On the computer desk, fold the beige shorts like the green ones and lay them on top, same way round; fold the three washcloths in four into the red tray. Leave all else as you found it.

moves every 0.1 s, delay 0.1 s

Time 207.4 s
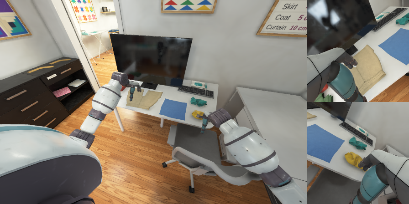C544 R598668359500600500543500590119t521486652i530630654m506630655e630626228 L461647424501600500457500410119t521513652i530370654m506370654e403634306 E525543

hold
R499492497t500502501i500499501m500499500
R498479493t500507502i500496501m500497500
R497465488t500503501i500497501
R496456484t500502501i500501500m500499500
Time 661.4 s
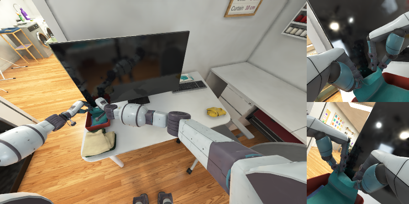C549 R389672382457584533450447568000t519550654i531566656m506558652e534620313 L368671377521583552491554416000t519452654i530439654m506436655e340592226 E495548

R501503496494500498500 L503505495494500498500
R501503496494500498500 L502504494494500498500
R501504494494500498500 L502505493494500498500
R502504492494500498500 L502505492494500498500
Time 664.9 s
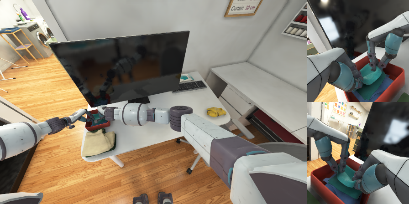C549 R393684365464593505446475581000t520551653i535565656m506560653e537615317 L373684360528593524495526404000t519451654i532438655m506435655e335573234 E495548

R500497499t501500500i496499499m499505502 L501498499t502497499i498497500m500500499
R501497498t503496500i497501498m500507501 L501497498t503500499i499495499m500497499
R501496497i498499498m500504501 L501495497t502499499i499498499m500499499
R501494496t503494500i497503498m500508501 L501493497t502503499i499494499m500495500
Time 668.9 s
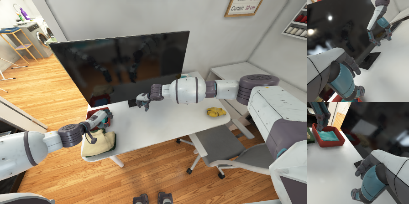C549 R486660372499600502424498565040t521528653i530589655m506589655e612572324 L425657338506592539469539413037t521471653i530413655m506413654e333573223 E495548

R548500511t501499500 L522499495506505510500t500501500m500499500
R549501511499499499500 L521499495506505510500t500501500
R549501511i500501500m500501500 L522499495506506510500t500501500i500499500
R549502511t500499500e526484484 L522500495506506510500e506513510
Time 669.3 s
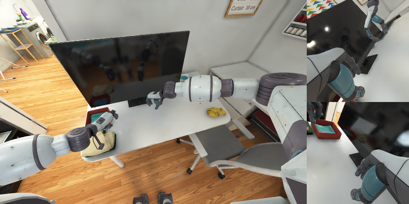C549 R506660377499600501423499564041t522527653i530589655m506589655e625566317 L433656336496588547457541419039t521471653i530412655m506412654e335579226 E495548

R548501511 L522500495506506510500t500501500m500499500e506513511
R549501511499499499500 L521499495507505510500e507515510
R549502509t500499500 L521501494506505510500t500501500
R549502509 L521501494506505510500
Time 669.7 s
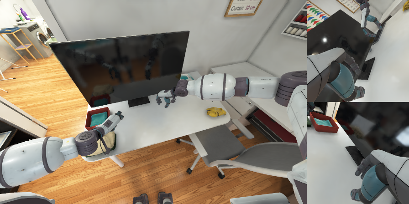C549 R526661381500600500423500563043t521527653i530590655m506590655e635560310 L442656335488582555446541427040t521472653i530412655m506411654e338585231 E495548

R549501508i500501500m500501500 L522500494507506510500t500501500i500499500
R549501508499499500500 L522501493507506510500
R549501508499499499500t500499501 L521502493506506511500
R549501507e516493483 L522502493506507512500
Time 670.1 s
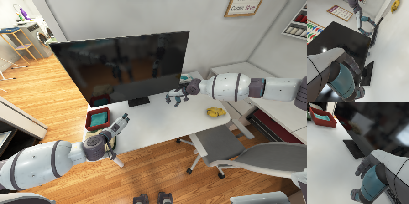C549 R545662385500600500422500563044t521526653i530590655m506591655e643558302 L450656332481574564434539436041t521473653i530411655m506411654e341593234 E495548

R549502507499500498500t500499500i500501500m500501500 L522502493507508513500t500501500m500499500
R549501506 L522502492507508514500
R549503505499499499500 L521503492507508514500e510514512
R550502504499499499500t500499500 L521503491507508513500
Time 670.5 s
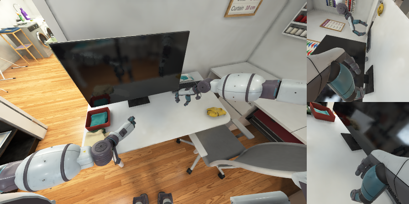C549 R566662387502600499422502562046t521525653i530591655m506591655e650557294 L459657330475564573421530447043t521473653i530411655m506410654e346599238 E495548

R549502505499500499500i500501500m500501500 L521503492507508513500t501501500i500499500m500499500
R550503503499500498500t500499500e511500485 L521504491506507513500
R549503503t500499500e509499487 L521504491506507513500
R549502503499500499500 L520504492507508514500t500501500
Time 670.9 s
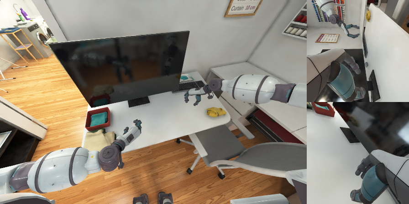C549 R586663388503600498421504562048t521524653i530592655m506592655e654557287 L467657326473551581411519458044t522474653i530410655m506409654e350605242 E495548

R549502503499500499500t500499500i500501500m500501500 L520504492507508514500
R547504501498500498500 L519506491506507513500
R543503502 L517505492506506511500i500499500m500499500
R536501502e504499494 L514504494505506509500
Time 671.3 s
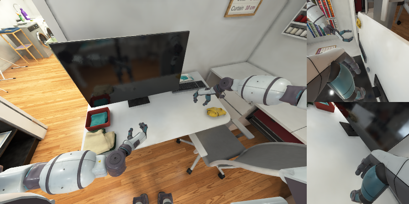C549 R605664389505600496421506561049t521523653i530593655m505593655e657559282 L475659324473538589405506469045t521475653i530410655m506409654e355611245 E495548

R527501501500500499500 L510503495503504507500
R514501500 L505501497502502504500e503501506
R505500501 L502500499
hold
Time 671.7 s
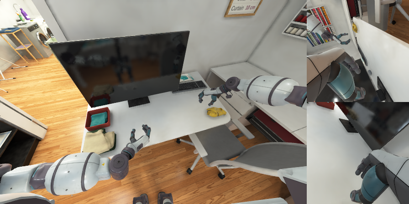C549 R613664389505600496421507561049t521523653i530593655m505593655e658559281 L478659323474533591404500473046t521475653i530409655m506408655e357612247 E495548

hold
hold
hold
L500499500
hold
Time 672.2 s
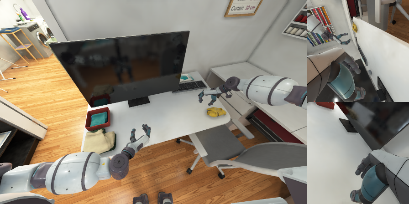C549 R613665389506600496421507561049t521523653i530593655m505593655e658559281 L478659322474533591404500473046t521475653i530409655m506408655e357612247 E495548

L499499501
hold
R500499500
hold
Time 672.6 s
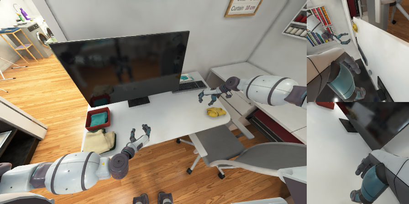C549 R613665389506600496421507561049t521523653i530593655m505593655e658559281 L477659323474533591404500473046t521475653i530409655m506408655e357612247 E495548

R503500499500501500500
R507502496500504501500
R514505493501508501500t500501500i500499500m500499500
R519509489502511501500
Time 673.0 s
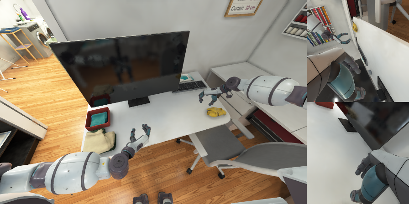C549 R614665388505600496424507564049t521523653i530593655m505593655e659559279 L478659323474533591404500473046t521475653i530409655m506408655e357612247 E495548

R522513487502513501500t500502500i500498500
R522516487502514502500t501507499i500495499m500497499
R519518489502514502500t500501500i500499500m500499500
R518520489502514502500t500506499i500495499m500497499
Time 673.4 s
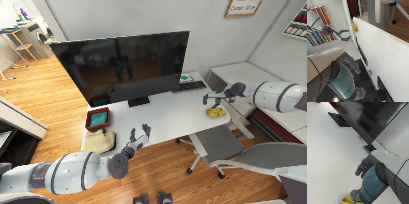C549 R622669385503600497435504576045t521526653i530591655m506592655e662559273 L477659323474533591404500473046t521475653i530409655m506408655e356612248 E495548

R516523490501514501500t500499500i499500500m500499500 L500500500
R515526491501515500500t500502500i500498500
R512527492501513500500t500497501i500502501e500500501
R509523494501510500500i500501500
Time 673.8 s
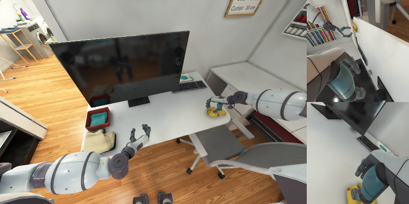C549 R629680380501600499454501589040t521529653i530588654m506590654e664560269 L478659323474533591404500473046t521475653i530409655m506408655e356612248 E495548

R505515497501506500500i500501500
hold
hold
R500500499
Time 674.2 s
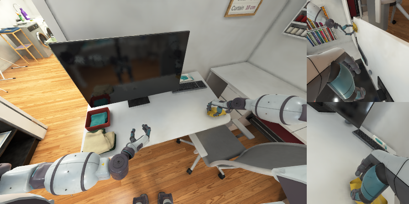C549 R631685378500600500460500592043t521526653i530589655m506590654e663560270 L478658322474533591404500473046t521475653i530409655m506408655e356612247 E495548

hold
R500503500
R500509500
R501515500
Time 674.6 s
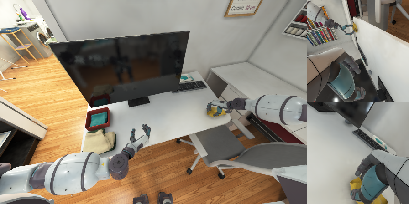C549 R631686378500600500460500592043t521526653i530589655m506590654e663560270 L478659322474533591404500473046t521475653i530409655m506408655e357612247 E495548

R501517500
R501517500
R501515499
R501510499
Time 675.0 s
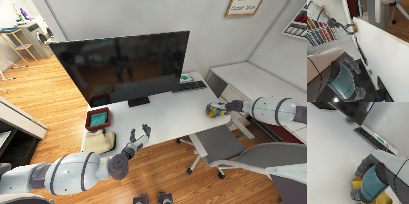C549 R631692378500600500460500592043t521526653i530589655m506590654e662564272 L478659322474533591404500473046t521475653i530409655m506408655e357612247 E495548

R499505500
hold
R500500500
Rt500503500i500497500m500497500
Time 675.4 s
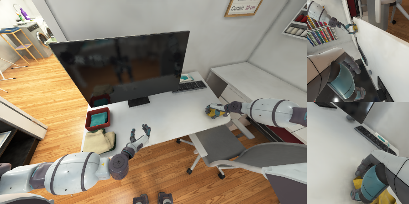C549 R631694378500600500460500592043t521526653i530589655m506590654e661565272 L478659322474533591404500473046t521475653i530409655m506408655e357612247 E495548

Rt500505499i500498500m500499500
Rt501516497i500491498m500496499
Rt500501500i500499500m500498500
Rt500501501i500497501m500496501
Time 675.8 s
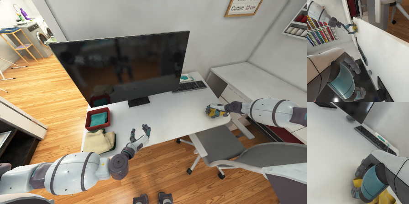C549 R631694378500600500460500592028t522537652i530583653m506587654e661565272 L478659322474533591404500473046t521475653i530409655m506408655e356612247 E495548

Rt500497501i500501501m500500501
Rt501514497i500491498m500496499
Rt499500500i500499500m500498500
Rt500500501i500498500m500496500
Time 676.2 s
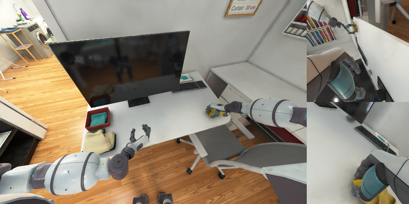C549 R631694378500600500460500592020t522540652i530579654m506583654e661565272 L478659322474533591404500473046t521475653i530409655m506408655e357612247 E495548

Rt500499500i500499500m500499500
Rt502516496i500489497m500495498
Rt503528490i500482494m501491496
Rt503528490i499483494m501490497
